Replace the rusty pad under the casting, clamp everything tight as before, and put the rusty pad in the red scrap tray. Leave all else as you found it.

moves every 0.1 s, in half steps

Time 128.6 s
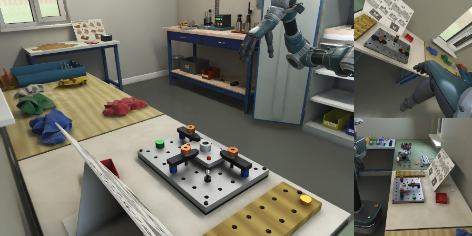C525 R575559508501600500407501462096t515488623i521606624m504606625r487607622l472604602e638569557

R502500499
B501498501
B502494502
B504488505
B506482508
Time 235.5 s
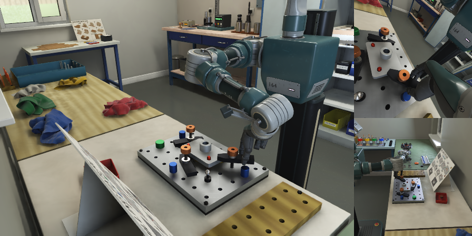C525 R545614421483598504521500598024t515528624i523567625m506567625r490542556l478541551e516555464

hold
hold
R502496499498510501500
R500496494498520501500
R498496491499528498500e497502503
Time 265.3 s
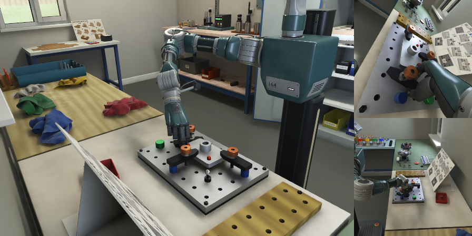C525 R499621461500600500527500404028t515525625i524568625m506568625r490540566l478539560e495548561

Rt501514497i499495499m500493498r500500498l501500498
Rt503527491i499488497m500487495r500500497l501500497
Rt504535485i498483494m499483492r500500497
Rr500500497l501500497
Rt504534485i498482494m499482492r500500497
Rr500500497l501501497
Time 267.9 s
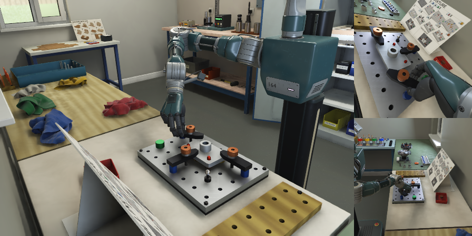C525 R500614467517598494465500406024t515528624i524567625m506567625r490542556l478542551e502548573

R505496506503524510500
R504496505501516504500
hold
R503496500500500500500t505534485m499481493r500501499
hold
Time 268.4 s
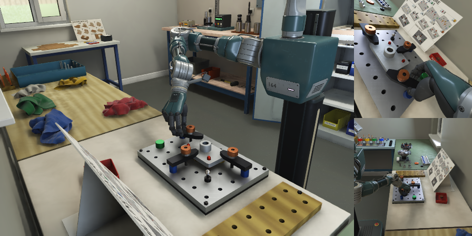C525 R500614467513599493456500410024t514529624i524567625m506568625r490542556l478542551e502548573

hold
hold
hold
hold
hold
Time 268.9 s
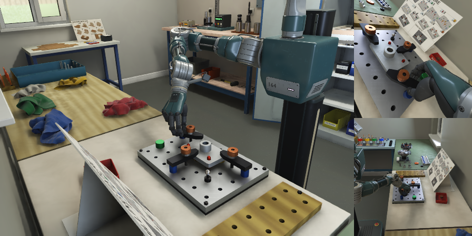C525 R500614467513599493456499410024t514529624i524567625m506568625r490543556l478542551e502548573

hold
R504496505500510500500
R505496506500522500500
R508496509501532502500
R511496509501538502500
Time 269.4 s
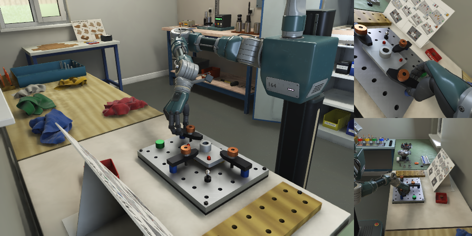C525 R501614469511599491441500419024t515528624i524567625m505567625r490543556l478542551e502549574

R512496511501542502500
R513496510501542502500
R512498505505532506500e484486469
R510500502511522509500
hold
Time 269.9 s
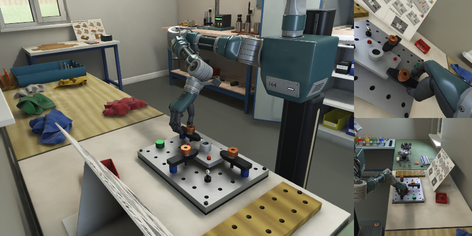C525 R502614470504600494421499439024t515528624i524567625m505567625r490543556l478542551e499547568

R504500499504504502500
hold
R503500500
Rt504527490i498486496m500486494
Rt501509498i499495499m500495499
R503502500t500499500i500501500m500501500
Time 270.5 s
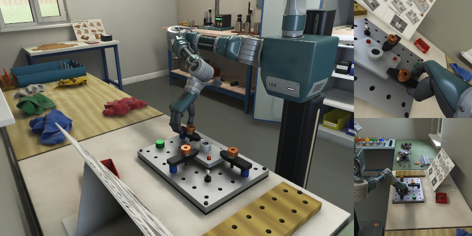C525 R502614470504600494420499439024t515528624i524567625m506567626r490543556l478542551e498546566

Rt500499500i500501500
Rt500499500i500502500m500502500
Rt500498500i500502500m500502500
R503496500t500494500i500506500m500505500r500499501l500499501
R504486499503500503500t500493500i500507500m500506500r500497503
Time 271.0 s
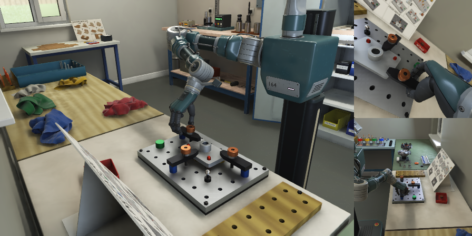C525 R502614471504600495420500440035t515522624i524573625m506572626r490542556l478541551e498546566

R505474496507500505500i500504500m500503499r500498506l501498505
R512470487508500506500t500498500i500500501r500499504l501499504
R518472477507500505500i500499500r500500503l501498504
R524484469505496503500i500499500r500501504l500500504
R525494468501488502500l500500504
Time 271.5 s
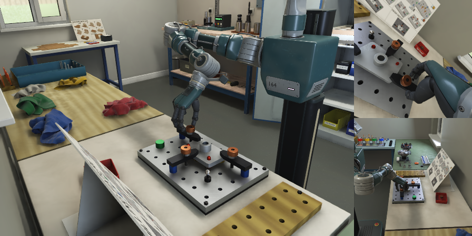C525 R506609466499600500422500438040t514519624i524574625m506574625r490540563l479539558e495541557

R519500479501454502500r500501503
R508500491503422500500r500500502e523508562
R503498500500414500500e530500566
R502498499500418500500r500499501
R502498499500424500500
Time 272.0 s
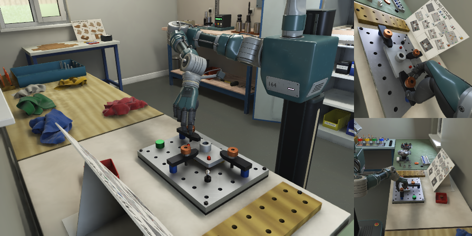C525 R508609464499600501476501403040t514519624i524574625m506574625r490540566l478539560e499541565

R500498497500428500500
R500498497498428501500e500516506
R503498497500428500500
R503500500500424500500
R504500499500420500500
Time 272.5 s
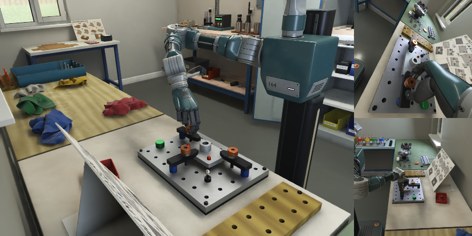C525 R507609464499600500535501406040t514519624i524574625m506574625r490540566l478539560e498544565

R504500499500414500500
R504500499501404502500
R504498499501398502500e473506424
R506498498502398499500
R504498499502398499500e479498410
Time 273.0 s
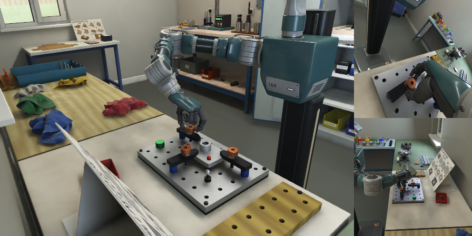C525 R507609463500600500597500474040t514519624i524574625m506574625r490540566l478539560e491547547

R504500499501398502500
R503500500501398502500e490496414
R503502500501400502500
R502500499501414502500
R502500499503434503500e502494449
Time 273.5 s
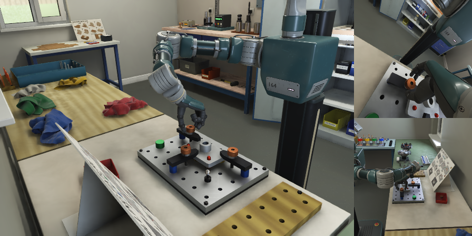C525 R507609463500600500583500556040t514519624i524574625m506574625r490540566l478539560e489547526

R503500500501462502500
R503498500501484502500
hold
hold
Rt501502500i500498500m501499500
Rt501505500i500495500m501496500
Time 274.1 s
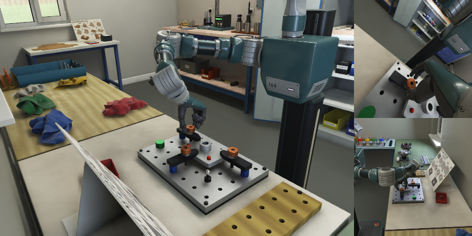C525 R507609463500600500576500565039t515520624i524573625m506574625r490540566l478539560e489546522

R503500500i500495500
Rt500505500i500495500m500496500
Rt500504500i500495500m500496500
Rt500504500i500495500m500496500
Rt500499500i500495500m500496500
Ri500500499m500498501
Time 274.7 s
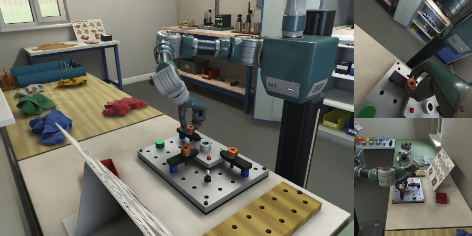C525 R507609463500600500576500565028t515523625i524566626m507567625r490540566l478539560e489546522

Rt500510498i499495499m499497499r500500499l500500499
Rt502522494i498491497m499493497r500500497l501500497
R502500499500502500500t503531490i498485496m499488495
R503500500500518500500t503529490m500488495r500500497l501501497
R504498499498540501500i498485495m500487495r500500497l501500498
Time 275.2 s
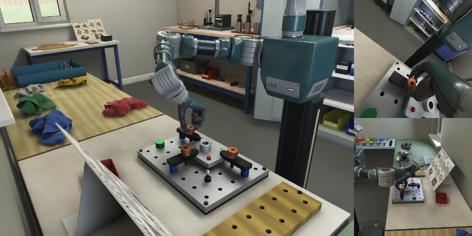C525 R507609463499600500581500558024t515527624i524565626m506566625r490540563l479540556e489546523

R504500499498568501500r500500497l500500498e499502548
R504500499497592500500r500500497l500500498
R503498500497604500500e506502591
R503500500499608498500r500501497l500501498
R503500500499608498500e519500597
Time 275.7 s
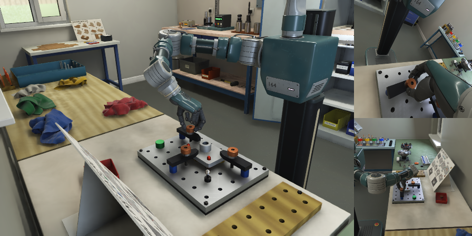C525 R507609463500600501597501475024t514527624i524565625m506566625r490540559l479540553e490547542

R503500500497608500500
R503500500498606501500r500501498l500501498
R503500500498604501500e530490576
R502500499497594500500e529478559
R500500500497582500500t505528490r499502499
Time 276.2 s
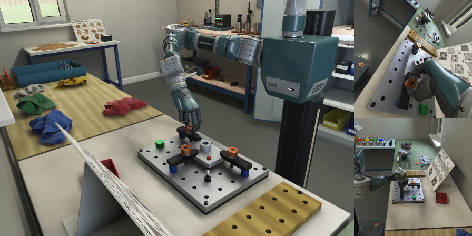C525 R508609463499600500546500411024t514527624i524565625m506566625r490541556l478542551e497544563

R501500502500576500500
R501500502500572500500e512496524
R501500502500570500500e504518515
R501500502500570500500e497534503
R501500502500576500500
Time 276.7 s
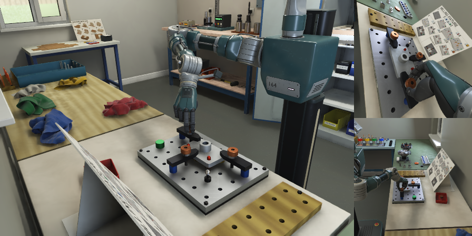C525 R508609463500600500476500403024t515528624i524566625m506567625r490543556l478542551e499545567

R501500502498584501500
R503500500498590501500
R502500499500598500500
R502500499499604498500
R502500499499608498500e471484378
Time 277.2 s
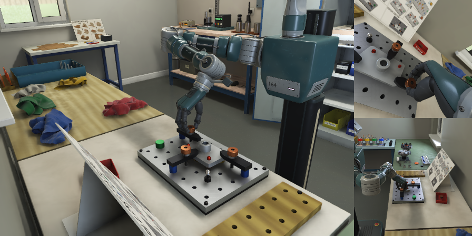C525 R508609463500600500411500455024t516527624i524566625m506566625r490543556l478542551e492545550

R503500500500610500500
R503500500500610500500e492476376
R503500500500608500500e510446384
R503500500500608500500e526416397
R503498500500604500500e531422416
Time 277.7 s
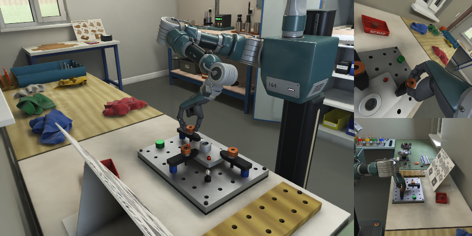C525 R507609463500600500409500541024t515527624i524566625m506567625r490543556l478542551e492534519

R503498500500586500500t503518495i498488497m500490496e526444444
R503498500500560500500t504520494m499489495e516472466
R504498502500532500500t506523493i497486496m499487495
Rt507526491i497486495m499486494
Rt508528490i496485495
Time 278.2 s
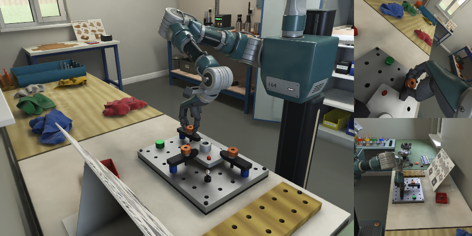C525 R507609463499600500438499578024t512527624i525565625m506567625r490543556l478542551e496526510

Rt509528490
Rt506520494i497490497m499490496
Rt502506499i500497499m500497499
Rt500499500i501500500m500501500
R504496502t500499500i500501500m500501500
Rt500498500i500502500m500502500
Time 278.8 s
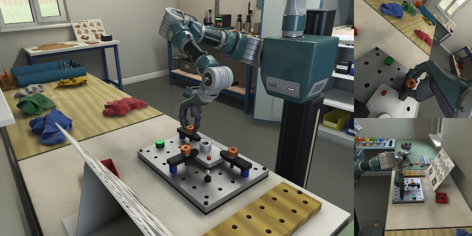C525 R507609463499600500438499578027t512525624i526566626m506568625r490543556l478542551e496526510

Rt500498500i500502500m500502500
R503498500t501495500i500507500m500506500r500499502l500499501
R502488499t502490500i499511500m500511500r500498504l500499504e505486503
R502474499t502486500i499515500m500515500r500499503l500499503e514468504
R504450499m500510500r500499506l501499505e519452510
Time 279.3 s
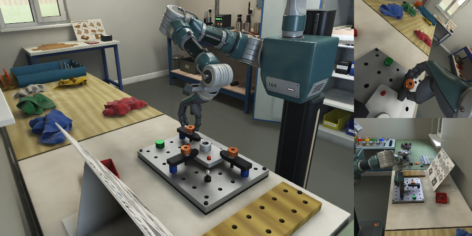C525 R507607464499600500438499578044t513517624i525576626m506577625r490541559l478541553e497523511

R504430499t501494500e528438515
R503422500i499502499r500500504l500500503e534434519
R503426500r500500502l500500502e528448521
R503444500r500500502e520464517
R503466500e516476510
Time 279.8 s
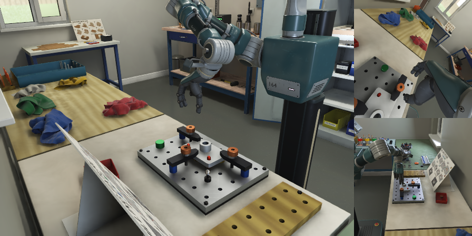C525 R507588464499600500438500578060t515509624i524585625m506584625r490541565l478540558e504509515

R504484499l501500501e508486504
R503494497r500499501e503496500
hold
Rl500499501
hold
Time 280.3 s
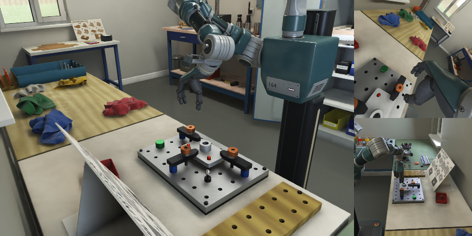C525 R507587463499600500438499578061t515509624i524585625m506584625r490540566l479539559e506507516

hold
hold
hold
hold
hold
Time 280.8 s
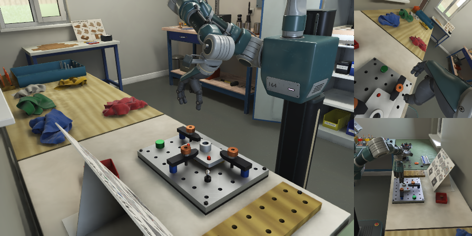C525 R507587463499600500438499578061t515509624i524585625m506584625r490540566l478539560e506507516

done
